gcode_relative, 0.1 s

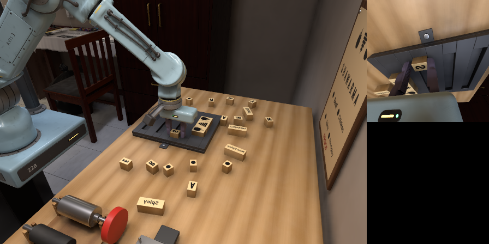R 581 158 35, -1 0 -100, -100 1 1, 34. Base. Camera 843 -388 449, -32 78 -54, 93 37 -1

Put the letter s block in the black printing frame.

G91 G1 X-1.2 Y0.1 Z2.0 A0.0 B0.0 C0.0 S41.9
